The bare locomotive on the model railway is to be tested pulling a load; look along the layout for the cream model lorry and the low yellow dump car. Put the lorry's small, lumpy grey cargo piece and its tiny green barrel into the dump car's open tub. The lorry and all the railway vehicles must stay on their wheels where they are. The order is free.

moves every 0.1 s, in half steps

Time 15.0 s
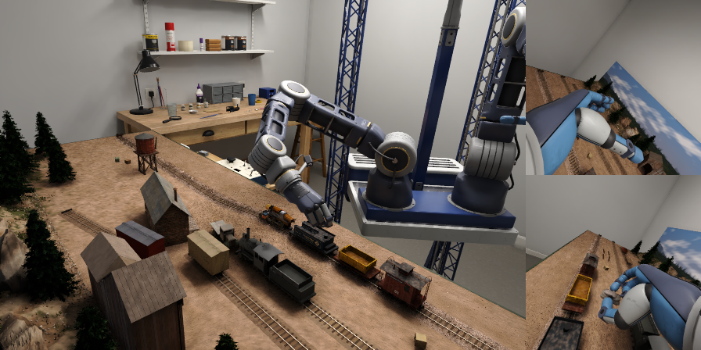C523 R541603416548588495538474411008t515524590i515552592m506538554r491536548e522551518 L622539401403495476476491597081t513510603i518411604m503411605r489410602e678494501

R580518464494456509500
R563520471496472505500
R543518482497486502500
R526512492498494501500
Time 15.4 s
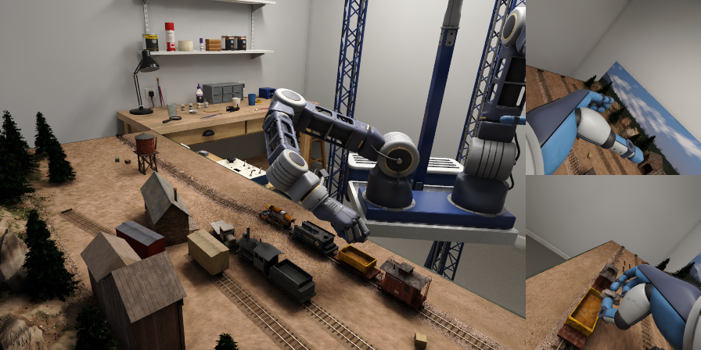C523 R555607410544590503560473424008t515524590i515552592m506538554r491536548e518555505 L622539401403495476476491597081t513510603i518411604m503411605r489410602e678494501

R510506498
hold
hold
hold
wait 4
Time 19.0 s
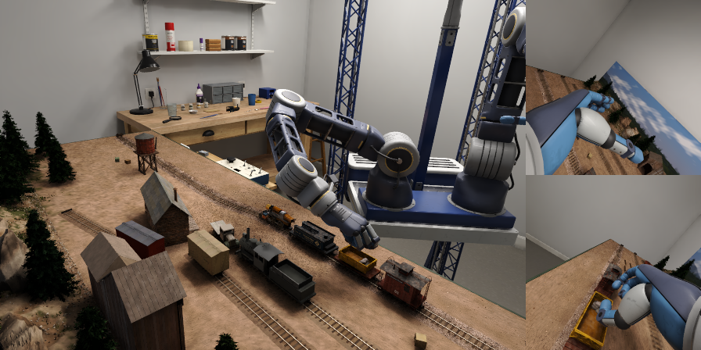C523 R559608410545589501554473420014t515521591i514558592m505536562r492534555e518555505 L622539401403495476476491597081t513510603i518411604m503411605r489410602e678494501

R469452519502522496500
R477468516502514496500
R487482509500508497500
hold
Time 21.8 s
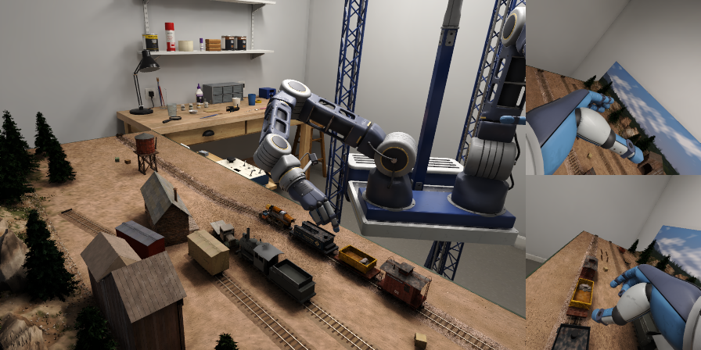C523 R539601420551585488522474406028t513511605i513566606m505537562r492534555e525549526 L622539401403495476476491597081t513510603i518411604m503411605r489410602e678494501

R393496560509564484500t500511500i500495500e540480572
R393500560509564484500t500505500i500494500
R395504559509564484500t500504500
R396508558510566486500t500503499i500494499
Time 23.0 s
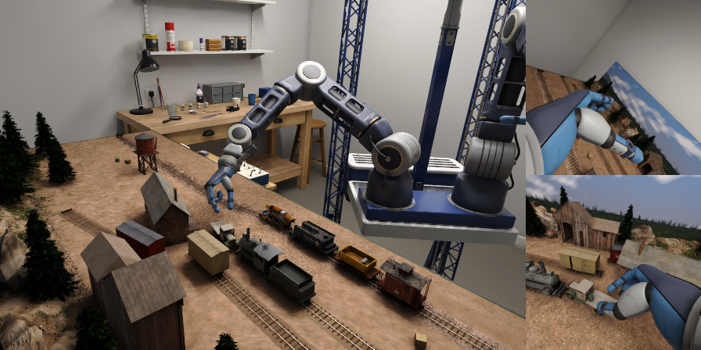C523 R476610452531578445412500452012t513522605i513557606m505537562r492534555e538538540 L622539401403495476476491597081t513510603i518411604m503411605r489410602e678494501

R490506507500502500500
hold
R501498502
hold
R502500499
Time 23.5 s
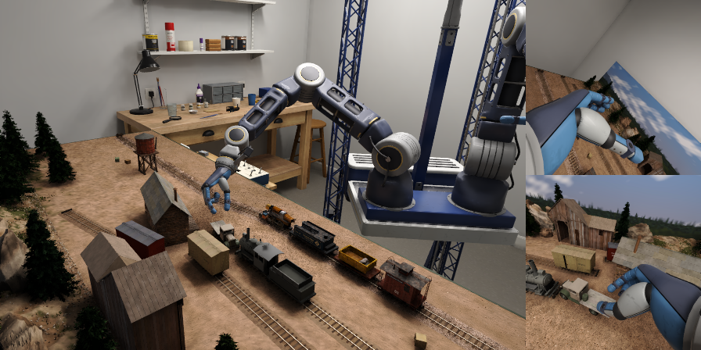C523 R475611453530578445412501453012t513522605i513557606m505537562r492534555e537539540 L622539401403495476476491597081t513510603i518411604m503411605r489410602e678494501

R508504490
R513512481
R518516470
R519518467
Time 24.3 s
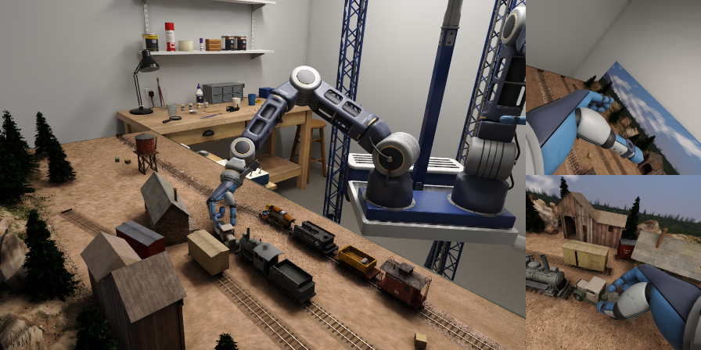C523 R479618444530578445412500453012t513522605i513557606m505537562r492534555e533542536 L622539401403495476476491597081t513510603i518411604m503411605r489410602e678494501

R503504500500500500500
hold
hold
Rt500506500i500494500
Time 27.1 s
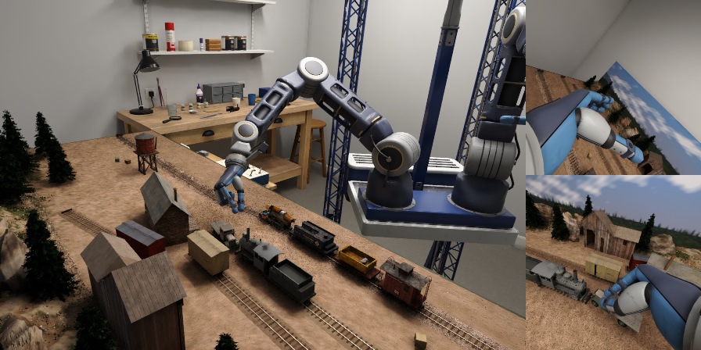C523 R486606443537579450419500441003t513527605i513548607m506536562r492534555e538534536 L622539401403495476476491597081t513510603i518411604m503411605r489410602e678494501

R468520524499516498500i499511500
R469526522499516498500
R478532513499514498500i500504499
R486534505498512501500i500502499
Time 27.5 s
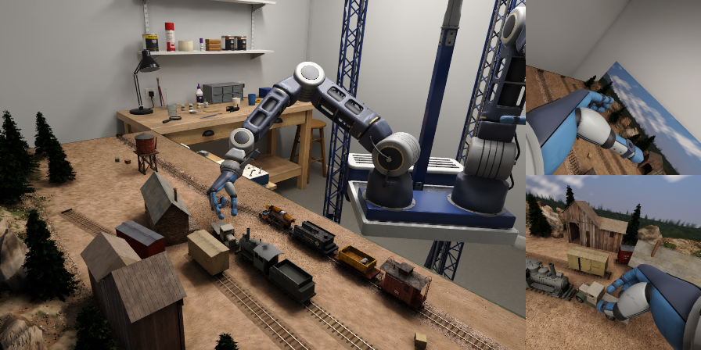C523 R480612446532578446413501450011t513522605i513556606m505537562r492534555e536538537 L622539401403495476476491597081t513510603i518411604m503411605r489410602e678494501

R496530498498508501500
R504524495500504500500
R505520494
R504514495
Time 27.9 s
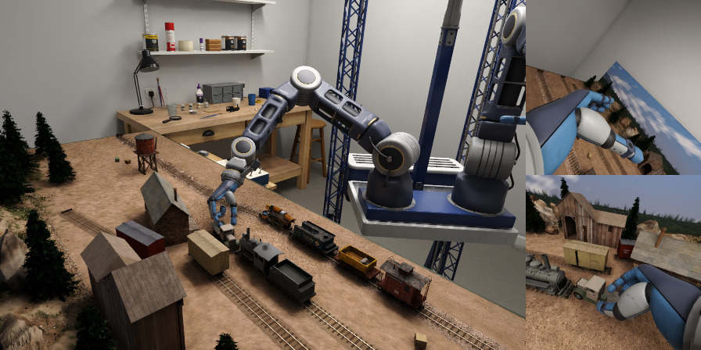C523 R480618445530578445412500453012t513522605i513556605m505537562r492534555e534541537 L622539401403495476476491597081t513510603i518411604m503411605r489410602e678494501

R502510496
R503506498
hold
hold
Rt500503500i500499500
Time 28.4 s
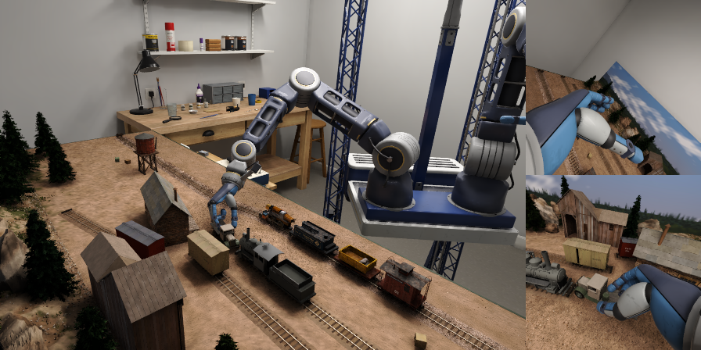C523 R480619444530578445412500452012t513522605i513556605m505537562r492534555e533542537 L622539401403495476476491597081t513510603i518411604m503411605r489410602e678494501

Rt500506500i500496500
hold
Rt500505500i500496500
Rt500505500i500496500
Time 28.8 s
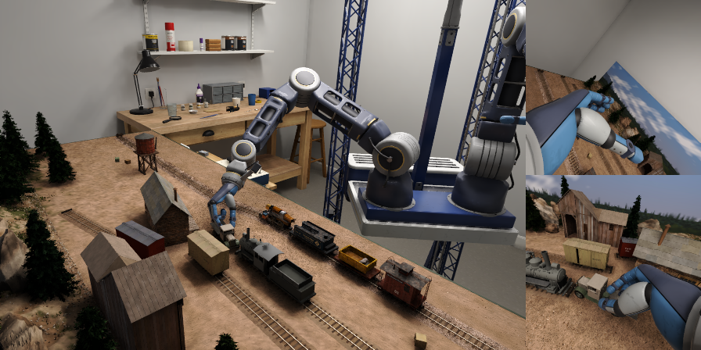C523 R480619444530578445412500452004t513528605i513552605m505537562r492534555e533542537 L622539401403495476476491597081t513510603i518411604m503411605r489410602e678494501

Rt500505500i500496500
Rt500505500i500496500
Rt500502499i500498499
Rm500500499r500500499
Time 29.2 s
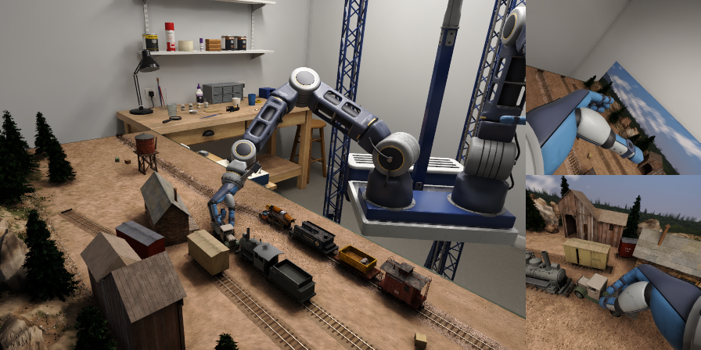C523 R480619444530578445412500452001t513530605i513551605m505537562r492534555e533542537 L622539401403495476476491597081t513510603i518411604m503411605r489410602e678494501

Rm500500498r500500498
hold
hold
R501490502
R501478504
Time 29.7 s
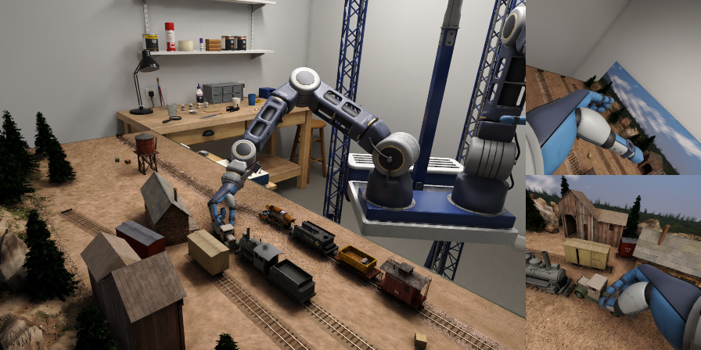C523 R480619444530578445412500452002t513530605i513551605m505537560r492534554e533542537 L622539401403495476476491597081t513510603i518411604m503411605r489410602e678494501

R502460506
R508446504500496500500
R535444490500482500500
R564448473501466502500
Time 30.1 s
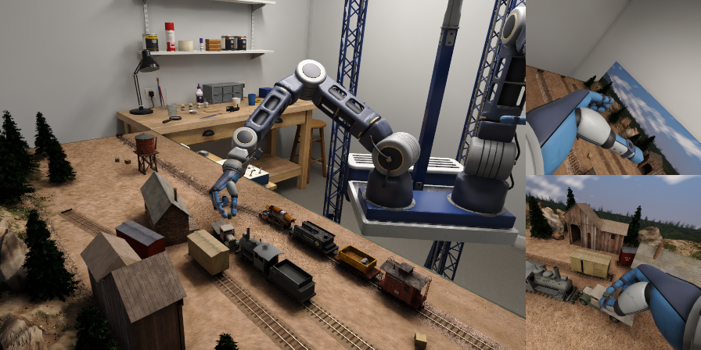C523 R483609444533578446415500447002t513530605i513551605m505537560r492534554e537536537 L622539401403495476476491597081t513510603i518411604m503411605r489410602e678494501

R585456458500450503500
R593466452500440503500
R596474448501436502500
R597480447501434502500
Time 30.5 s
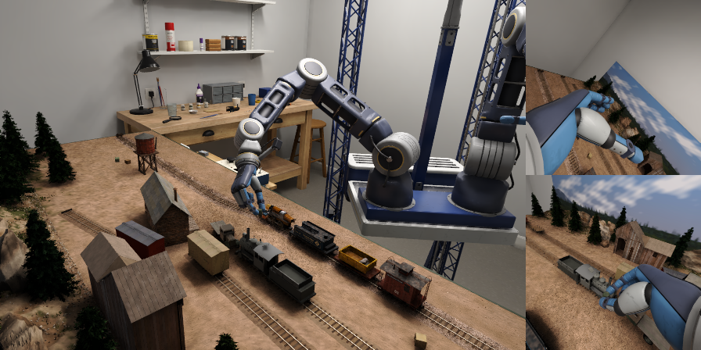C523 R504601434551579465444499417002t513530605i513551605m505537560r492534554e536535534 L622539401403495476476491597081t513510603i518411604m503411605r489410602e678494501

R600486448500436503500e471510455
R600490448500436503500
R602494446501436502500
R600500448501436502500
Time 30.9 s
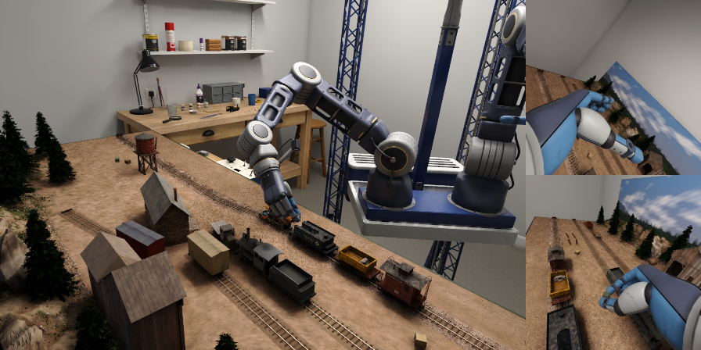C523 R526599423560580493490499401002t513530605i513551605m505537560r492534554e529538522 L622539401403495476476491597081t513510603i518411604m503411605r489410602e677494501

R600508448501436502500
R597516450501440502500
R582520457500454500500
R564522470500470500500
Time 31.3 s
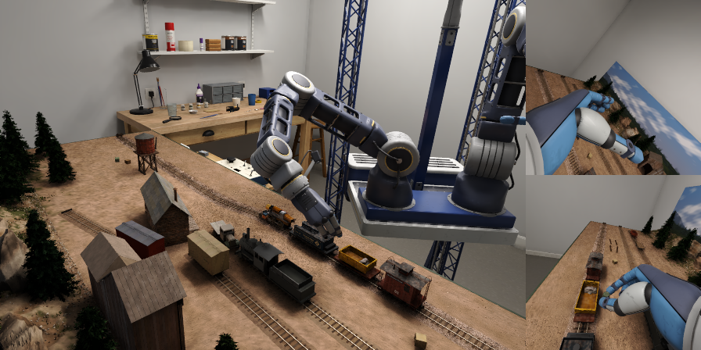C523 R546603413556581519533500406002t513530605i513551605m505537560r492534554e523543503 L622539401403495476476491597081t513510603i518411604m503411605r489410602e677494501

R543520482498486501500
R525514490498496501500
R512506496
R503500500500500500500
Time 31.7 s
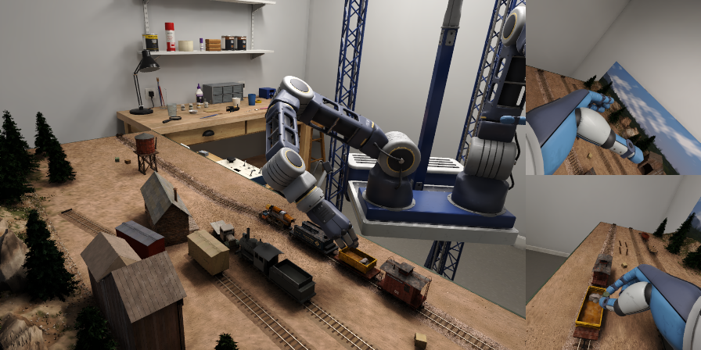C523 R552606410554581523539500408002t513530605i513551605m505537560r492534554e522545498 L622539401403495476476491597081t513510603i518411604m503411605r489410602e678494501

hold
hold
R501498502
hold
R505504507
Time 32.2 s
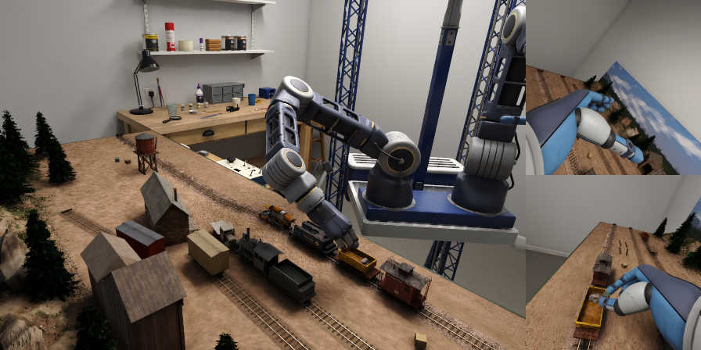C523 R552606410554581523539500408002t513530605i513551605m505537560r492534554e522545498 L622539401403495476476491597081t513510603i518411604m503411605r489410602e677494501

R511514512
R517522517
R522528521
R518530519
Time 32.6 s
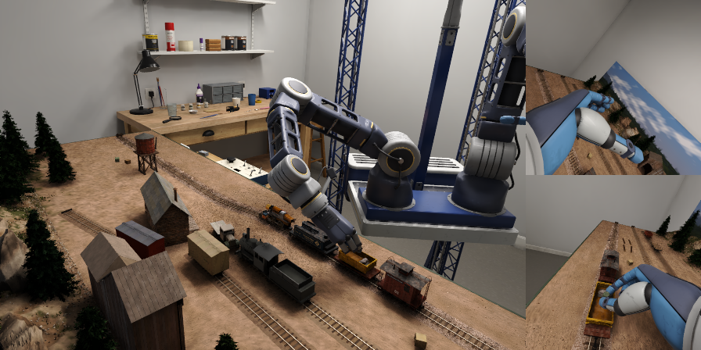C523 R556612413554581523539500408002t513530605i513551605m505537560r492534554e521546500 L622539401403495476476491597081t513510603i518411604m503411605r489410602e677494501

R511528512
R505522504
R502514503
R501506502
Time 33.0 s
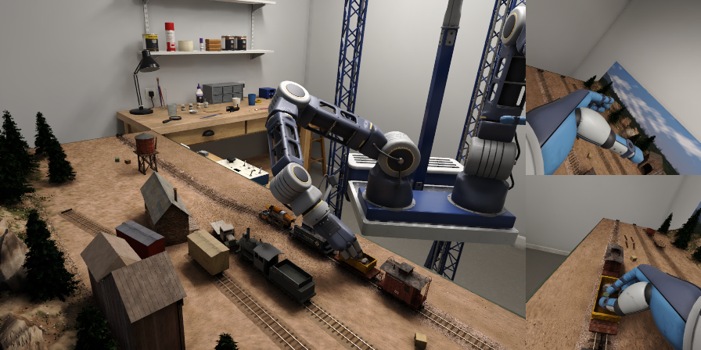C523 R557617414554581523539500408002t513530605i513551605m505537560r492534554e520549501 L622539401403495476476491597081t513510603i518411604m503411605r489410602e677494501

R501502502
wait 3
Rt500501500i500499500
Rt500499500i500499500
Rt500498500i500502500
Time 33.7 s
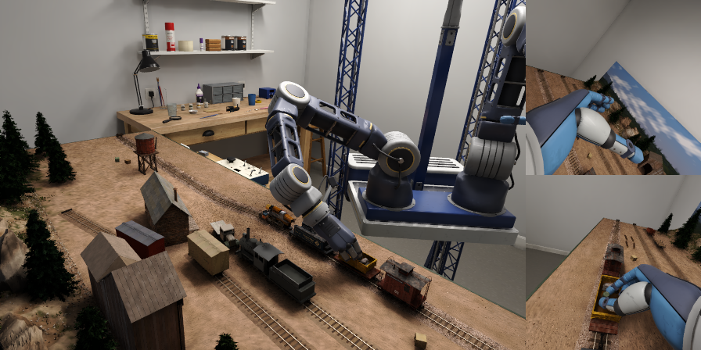C523 R557617414554581523539500408002t513529605i513551605m505537560r492534554e520549500 L622539401403495476476491597081t513510603i518411604m503411605r489410602e677494501

Rt500498500i500503500
hold
Rt500497500i500501500m500500501r500500501
R501492502
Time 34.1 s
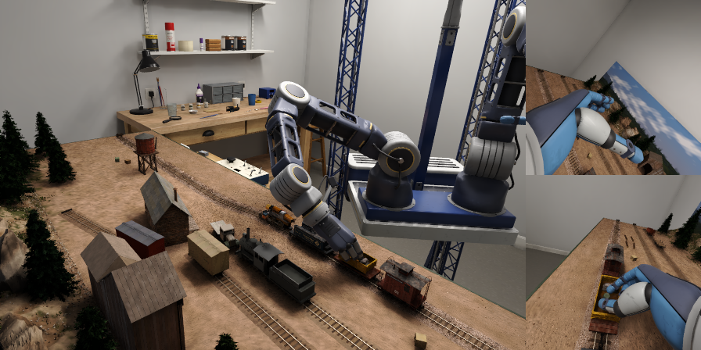C523 R557617414554581523539500408006t513527605i513554605m505537561r492534554e520549500 L622539401403495476476491597081t513510603i518411604m503411605r489410602e677494501

R501482502
R495466503m500500501r500500501e511476505
R487450506
R486444507
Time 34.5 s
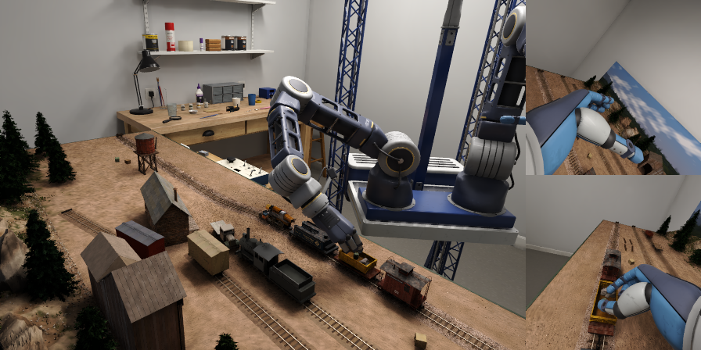C523 R555610414554581523539500408007t513525605i513553605m505537562r492534555e522545502 L622539401403495476476491597081t513510603i518411604m503411605r489410602e677494501

R486454507
R491472504
R495488503
R500496503
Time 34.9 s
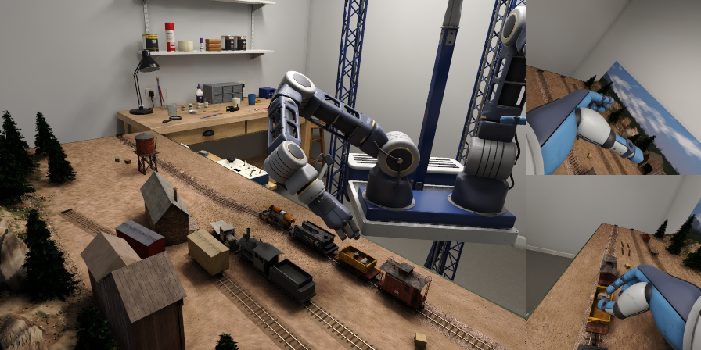C523 R553604415554581523539500408007t513525605i513553605m505537562r492534555e523542503 L622539401403495476476491597081t513510603i518411604m503411605r489410602e677494501

hold
hold
R494488509t500488500i499512500
R487474519t500480500i499520500
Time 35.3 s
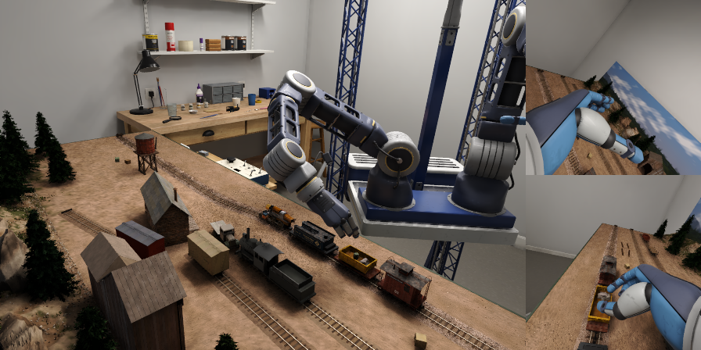C523 R552602416554581523539500408016t513520605i513559605m505537562r492534555e524542504 L622539401403495476476491597081t513510603i518411604m503411605r489410602e677494501

R474452533
R466434543i500510500
R462430546
R464436542
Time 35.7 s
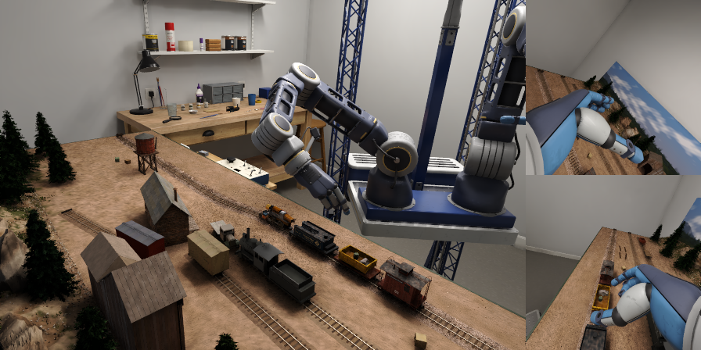C523 R544589424554581523539500408037t513506605i512573605m505537562r492534555e527537512 L622539401403495476476491597081t513510603i518411604m503411605r489410602e677494501

R476454532
R488472521
R494486512
hold
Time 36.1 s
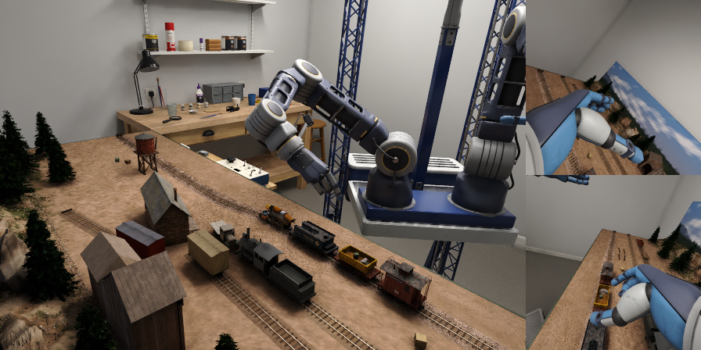C523 R541584428554581523539500408037t513505605i512573605m505537562r492534555e530535516 L622539401403495476476491597081t513510603i518411604m503411605r489410602e677494501

R501498502
hold
hold
hold
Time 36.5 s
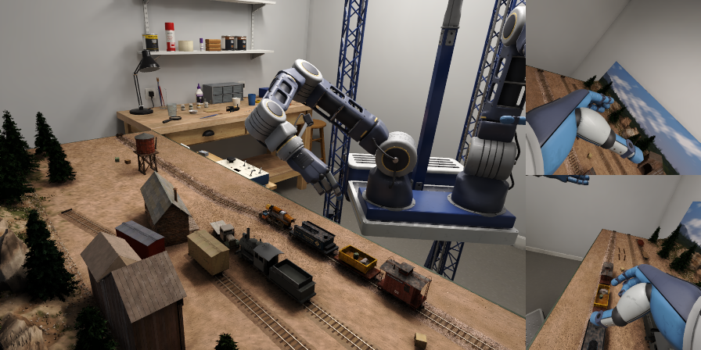C523 R541584428554581523539500408037t513505605i512573605m505537562r492534555e530535516 L622539401403495476476491597081t513510603i518411604m503411605r489410602e677494501

hold
hold
hold
hold
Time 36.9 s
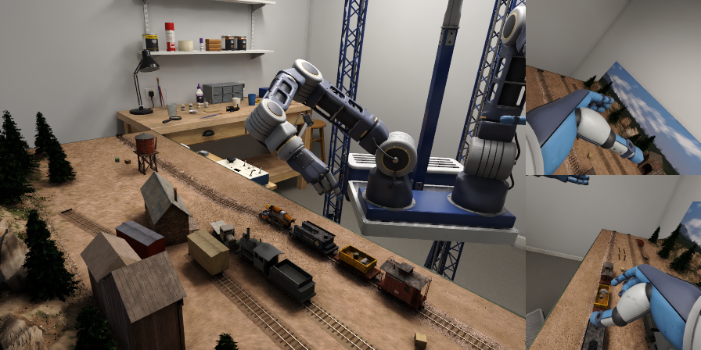C523 R542584428554581523539500408037t513505605i512573605m505537562r492534555e530535516 L622539401403495476476491597081t513510603i518411604m503411605r489410602e677494501

done
